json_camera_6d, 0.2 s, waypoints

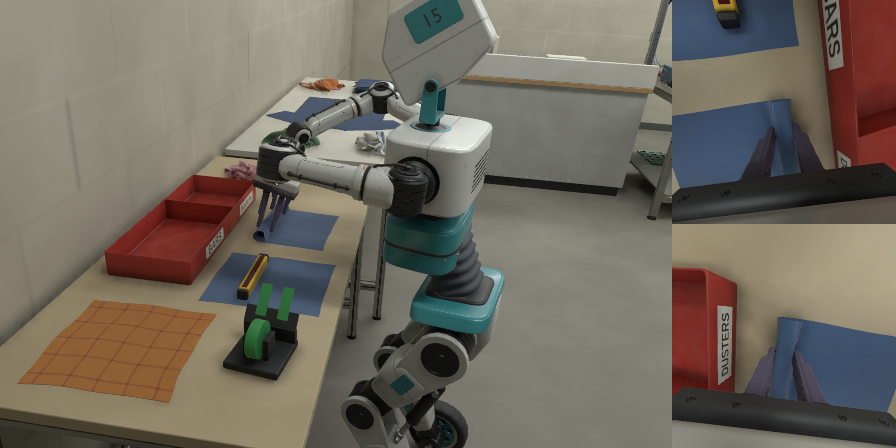R -185 -55 1858, -27 85 44, 94 33 -5, 31. L -212 3 1733, -28 85 44, -94 -34 5, 31. Base. Camera 770, 5 -91 -42
{"right": {"position": [-0.185, -0.055, 1.858], "rotation": [0.192, -0.403, 0.895, 0.942, 0.331, -0.053], "gripper": 0.031}, "left": {"position": [-0.212, 0.003, 1.733], "rotation": [-0.193, 0.402, -0.895, -0.940, -0.337, 0.052], "gripper": 0.031}, "base": [0.000, 0.000, 0.000]}

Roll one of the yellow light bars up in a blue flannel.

{"right": {"position": [-0.175, -0.052, 1.859], "rotation": [0.164, -0.409, 0.898, 0.769, 0.623, 0.143], "gripper": 0.028}, "left": {"position": [-0.197, 0.005, 1.732], "rotation": [-0.160, 0.400, -0.903, -0.767, -0.626, -0.141], "gripper": 0.028}, "base": [0.000, 0.000, 0.000]}
